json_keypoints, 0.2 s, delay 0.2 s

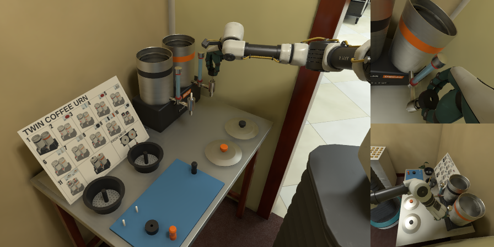R 399 -689 242, 0 0 -100, 48 -88 0, 34, tips 15 21 124, 23 70 125, 6 71 125, -10 42 56, -22 42 51. Base. Camera 390 397 833, 9 -76 -64, -99 -12 1
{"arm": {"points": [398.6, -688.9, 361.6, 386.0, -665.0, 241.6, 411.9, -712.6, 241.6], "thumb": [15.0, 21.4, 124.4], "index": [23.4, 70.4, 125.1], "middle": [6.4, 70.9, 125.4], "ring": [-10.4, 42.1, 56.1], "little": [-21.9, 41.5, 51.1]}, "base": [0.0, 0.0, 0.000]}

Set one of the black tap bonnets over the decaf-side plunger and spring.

{"arm": {"points": [398.7, -688.7, 347.0, 389.7, -671.6, 227.0, 408.4, -705.9, 227.0], "thumb": [15.7, 36.1, 121.3], "index": [23.4, 63.3, 124.1], "middle": [5.4, 62.9, 122.4], "ring": [-10.7, 42.3, 55.8], "little": [-21.2, 40.6, 51.7]}}
